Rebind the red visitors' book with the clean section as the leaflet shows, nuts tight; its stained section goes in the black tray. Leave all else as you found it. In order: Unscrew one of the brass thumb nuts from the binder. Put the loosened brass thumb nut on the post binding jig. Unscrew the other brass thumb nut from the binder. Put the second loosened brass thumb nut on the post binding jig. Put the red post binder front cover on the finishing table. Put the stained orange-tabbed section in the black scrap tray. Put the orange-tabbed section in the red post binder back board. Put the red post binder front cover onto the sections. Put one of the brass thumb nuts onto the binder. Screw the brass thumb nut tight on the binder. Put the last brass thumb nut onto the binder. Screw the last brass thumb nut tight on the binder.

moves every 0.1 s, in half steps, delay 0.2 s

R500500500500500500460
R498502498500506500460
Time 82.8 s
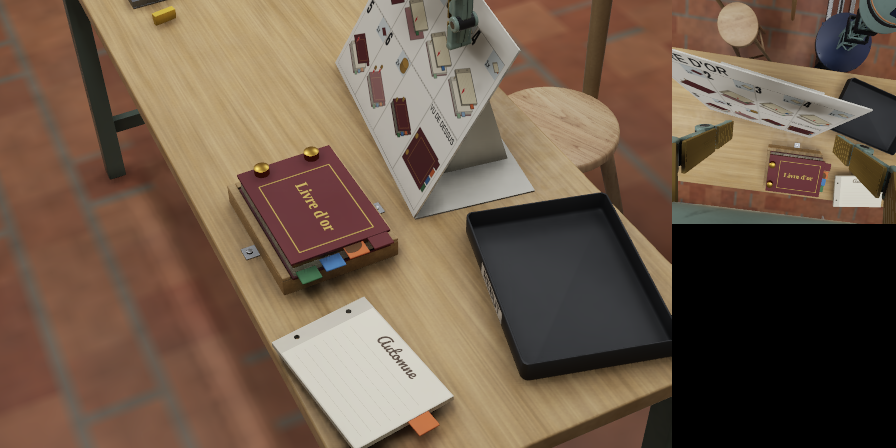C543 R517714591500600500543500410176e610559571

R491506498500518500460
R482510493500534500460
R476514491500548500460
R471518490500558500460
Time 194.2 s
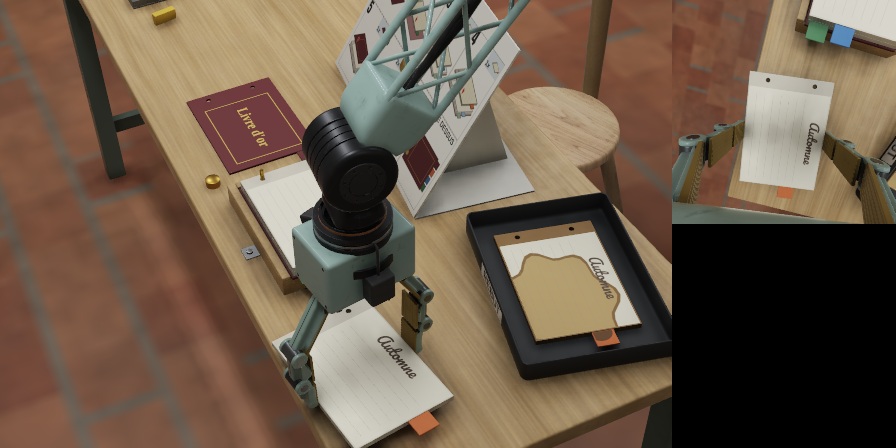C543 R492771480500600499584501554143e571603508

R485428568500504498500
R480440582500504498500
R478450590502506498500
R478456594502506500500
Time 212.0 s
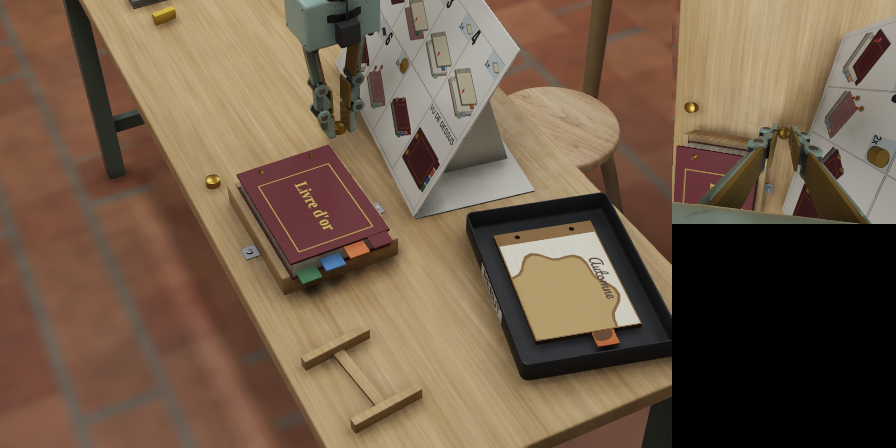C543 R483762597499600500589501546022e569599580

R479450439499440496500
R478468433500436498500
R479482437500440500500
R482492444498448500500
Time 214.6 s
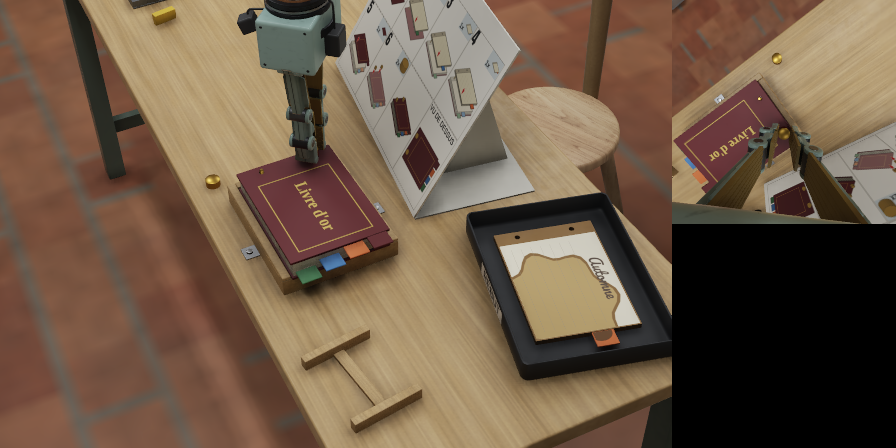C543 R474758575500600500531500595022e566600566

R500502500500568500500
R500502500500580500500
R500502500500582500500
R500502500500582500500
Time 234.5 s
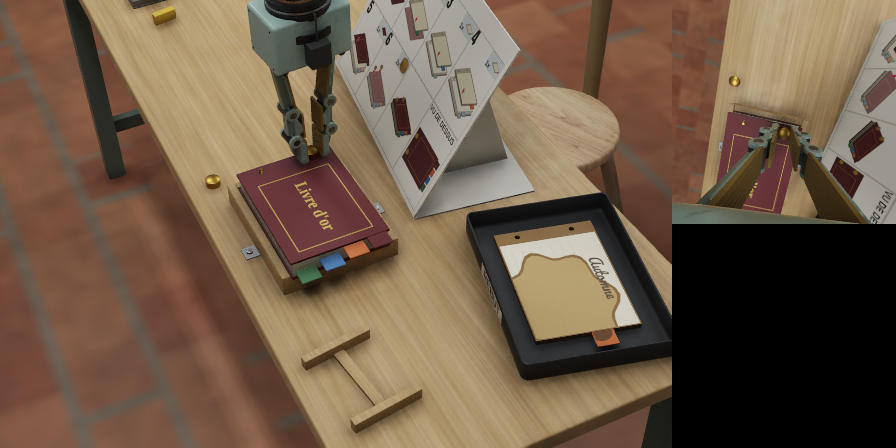C543 R474758575500600500590500543022e566600566

R500500500500582500500
R500500500500580500500
R500500500500580500500
R500500500500580500500
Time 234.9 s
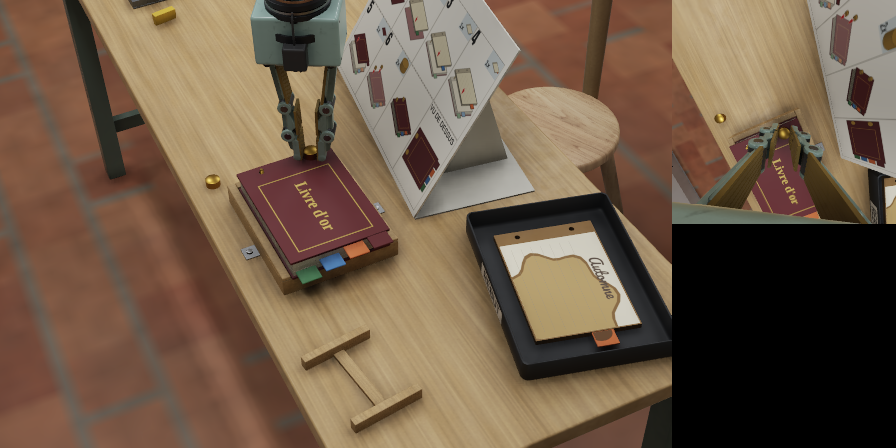C543 R474758575500600500598500482022e566600566

R500500500500580500500
R500500500500580500500
R500500500500582500500
R500500500500582500500
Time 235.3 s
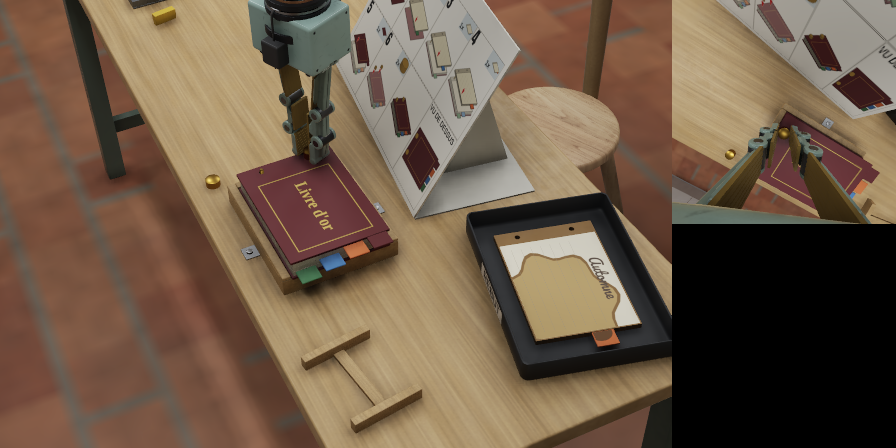C543 R474758575500600500570500428022e566600566

R500500500500580500500
R500500500500580500500
R500500500500580500500
R500500500500580500500
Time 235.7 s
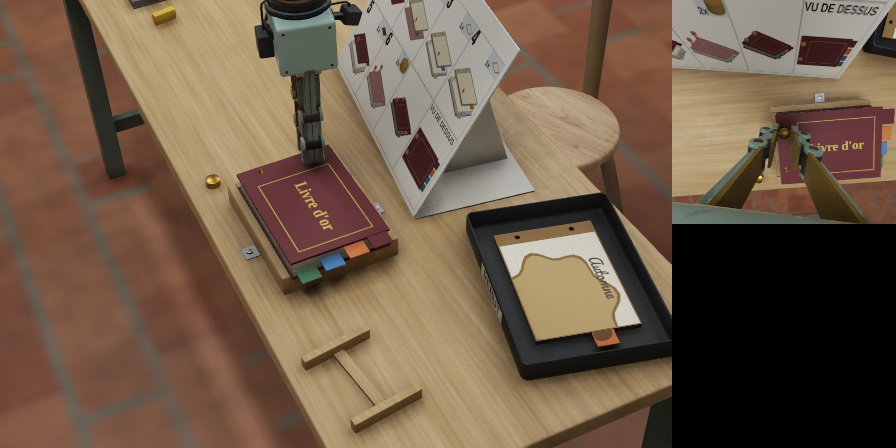C543 R474758575500600500514500401022e566600566

R500500500500580500500
R500500500500580500500
R500500500500582500500
R500500500500582500500
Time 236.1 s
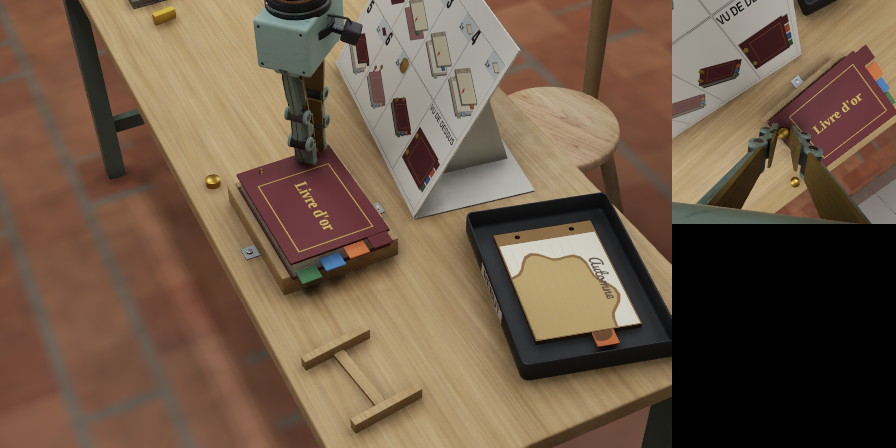C543 R474758575500600500454500411022e566600566

R500500500500580500500
R500500500500580500500
R500500500500580500500
R500500500500582500500
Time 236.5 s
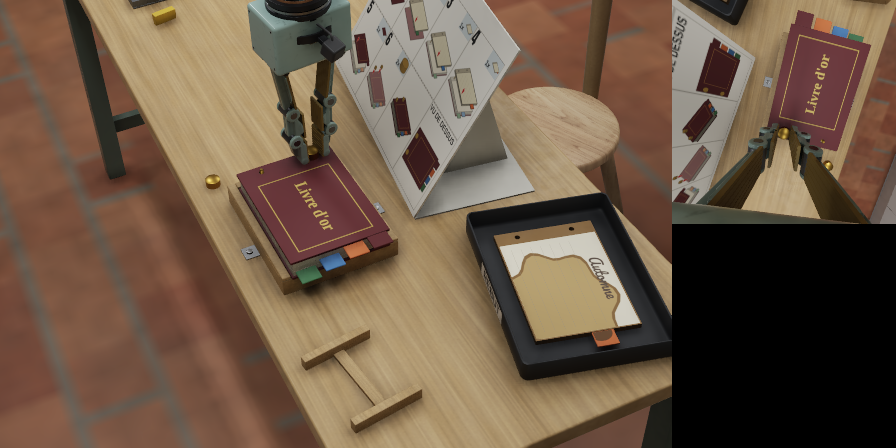C543 R474758575500600500411500455022e566600566

R500500500500582500500
R500500500500580500500
R500500500500580500500
R500500500500580500500
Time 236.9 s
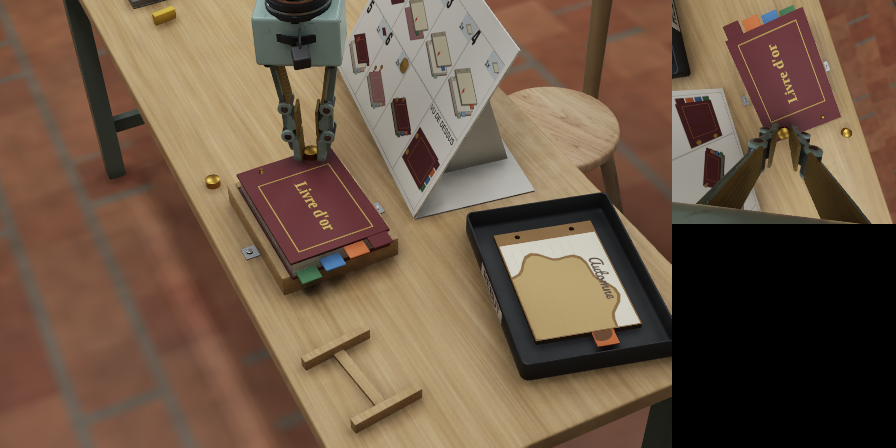C543 R474758575500600500401500516022e566600566

R500500500500580500500
R500500500500582500500
R500500500500582500500
R500500500500580500500
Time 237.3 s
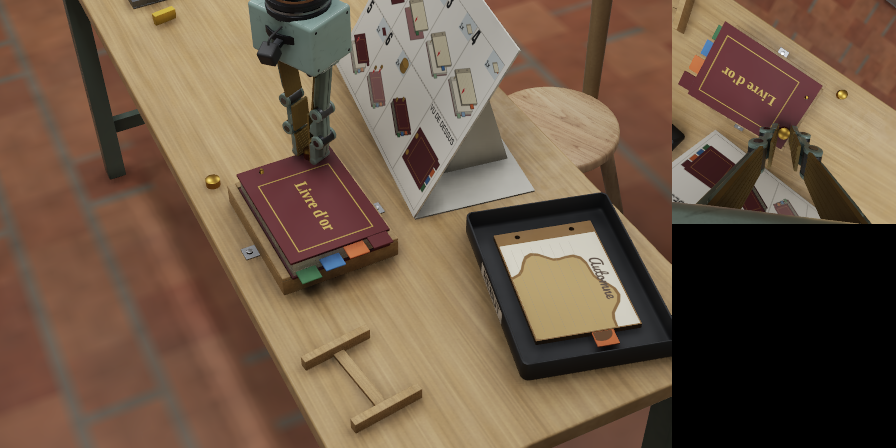C543 R474758575500600500429500571022e566600566

R500500500500580500500
R500500500500562500500
R500500500500528500500
R500500500500506500500
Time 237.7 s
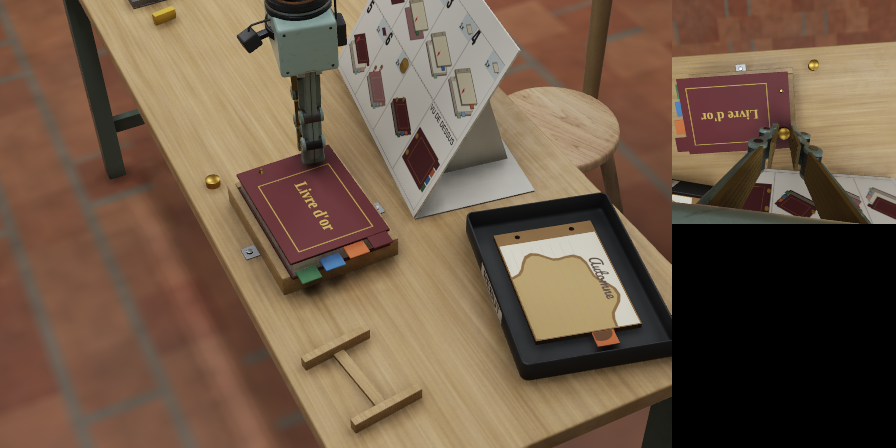C543 R474758575500600500482500598022e566600566

hold
hold
R500500500500500500510
hold
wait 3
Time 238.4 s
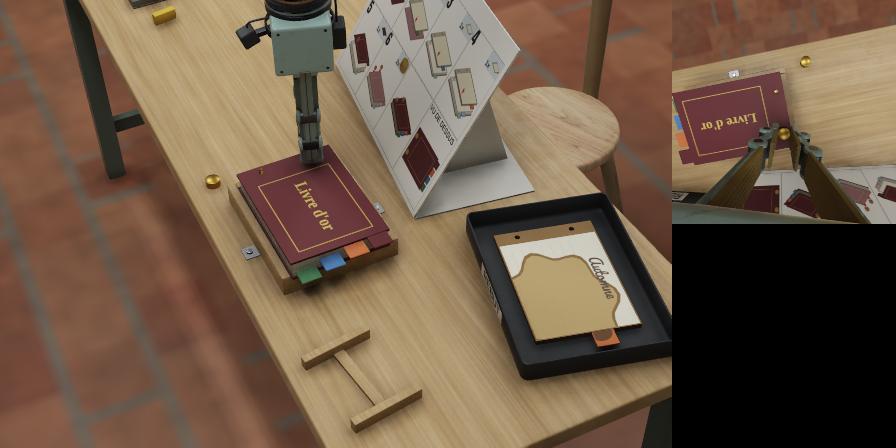C543 R474758575500600500489500599022e566600566

hold
R500500500500482500500
R500500500500448500500
R500500500500424500500
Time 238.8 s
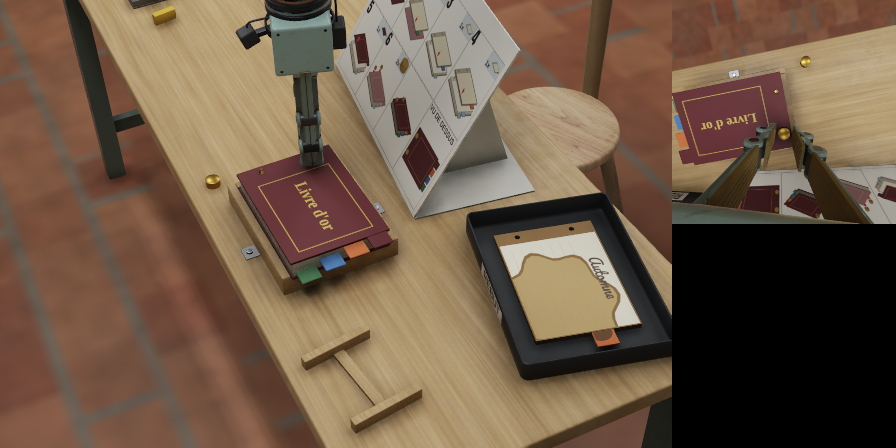C543 R474758575500600500489500599032e566600566

R500500500500418500500
R500500500500420500500
R500500500500420500500
R500500500500420500500
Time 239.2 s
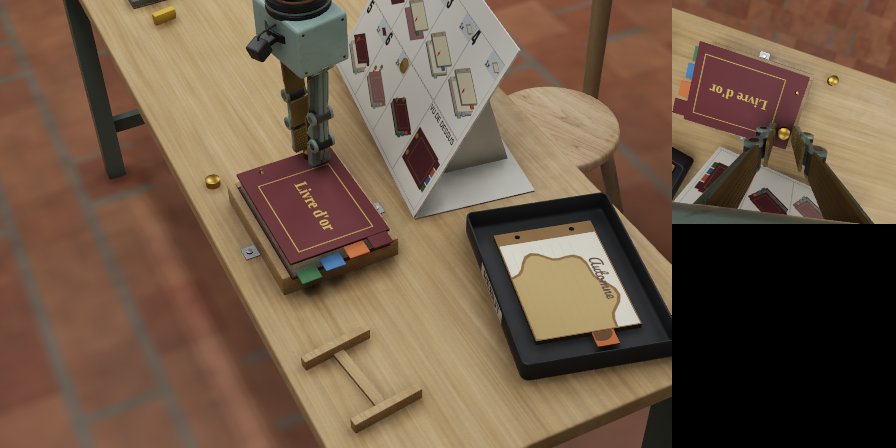C543 R474758575500600500437500577032e566600566

R500500500500420500500
R500500500500418500500
R500500500500418500500
R500500500500420500500
